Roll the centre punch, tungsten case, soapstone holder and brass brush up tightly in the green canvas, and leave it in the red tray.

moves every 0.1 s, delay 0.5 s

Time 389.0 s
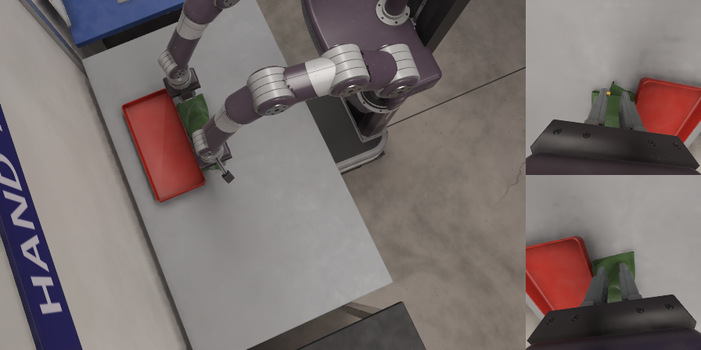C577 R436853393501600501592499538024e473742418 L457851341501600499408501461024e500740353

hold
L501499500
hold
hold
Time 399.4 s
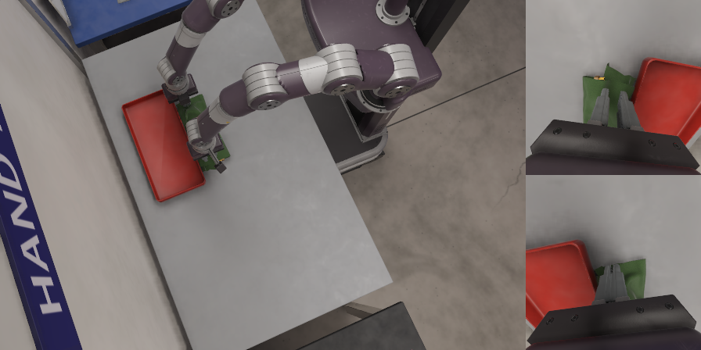C577 R432862393500600500592500539002e471752418 L452857346497600498408497461019e497746357

L502507501
L502509501
L502510501
L501504500
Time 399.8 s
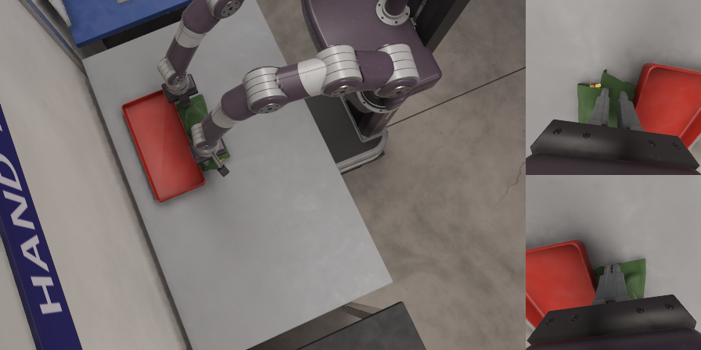C577 R433862393500600500592500539002e471752418 L452861345494600497408493461019e497748356

L503505501
hold
hold
L504504500
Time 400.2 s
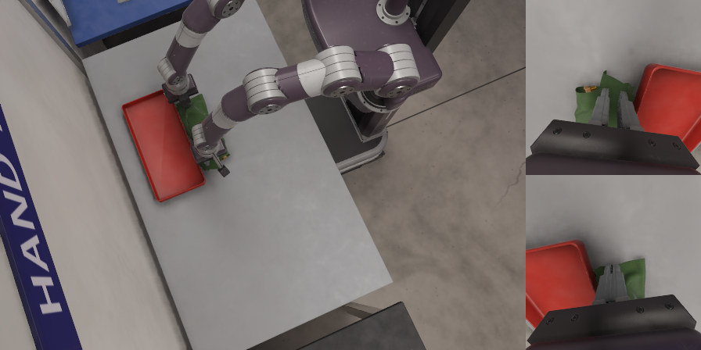C577 R433862393500600500592500539002e471752418 L452862345494600497408493461019e497750356

L504503501
hold
L503503501
hold
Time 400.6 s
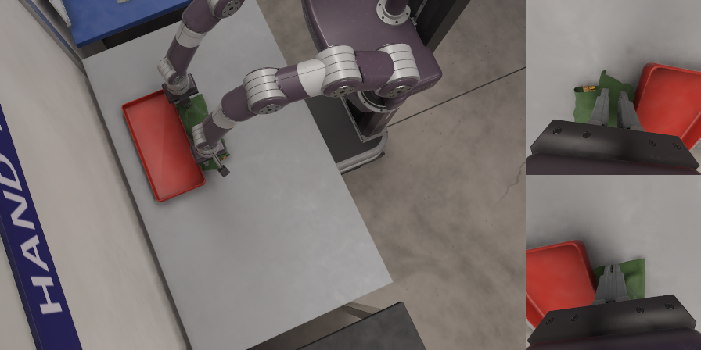C577 R433862393500600500592500539002e471752418 L452862345492600497408492461019e497750356

hold
L503503501500500499490
L503503501500500499490
L503503500500500499495
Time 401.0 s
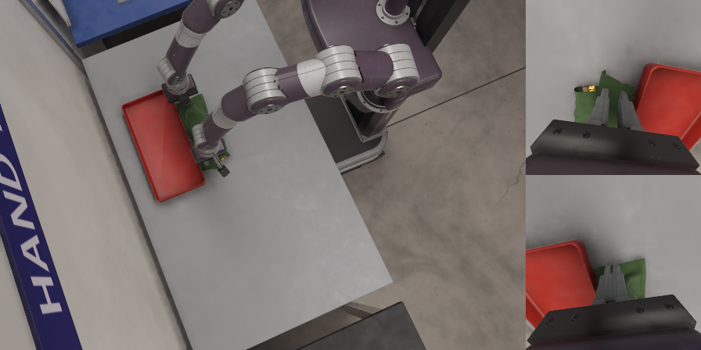C577 R433862393500600500592500539002e471752418 L452862345492600497408492461019e497750356

hold
hold
hold
hold
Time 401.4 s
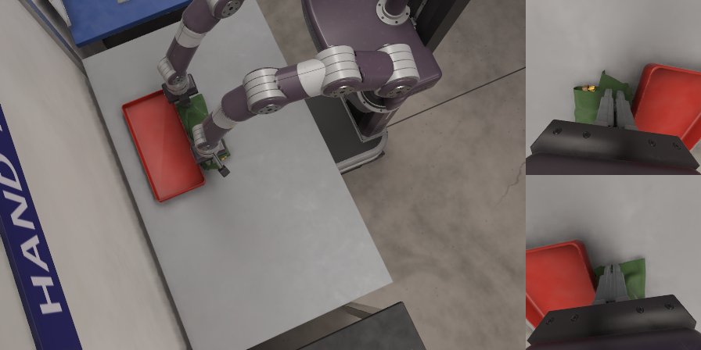C577 R433862393500600500592500539002e471752418 L452862345493600497408492461008e497750356

hold
hold
hold
hold
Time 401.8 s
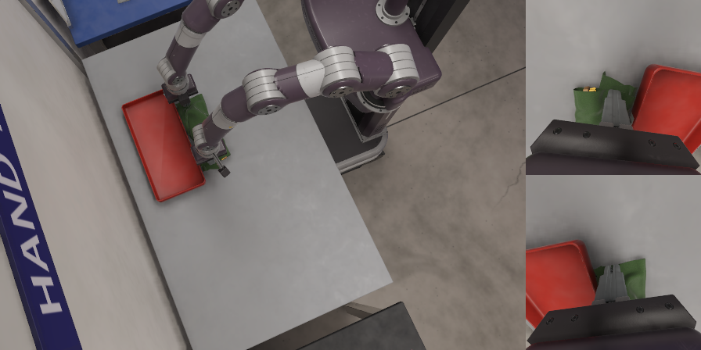C577 R432862393500600500592500539002e471752418 L452863345494600497408493461000e497751356

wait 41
L501494501
L501489501500500500519
L502489503501500498500
L504493505502500496500
L504497504
hold
L501504500
L501508500
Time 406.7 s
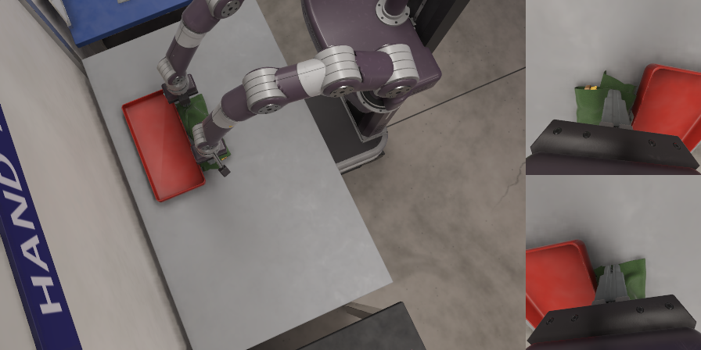C577 R432862393500600500592500539002e471752418 L453861345494600497408493461006e497749356

L501508500
L502507501
L502506501
L501504501
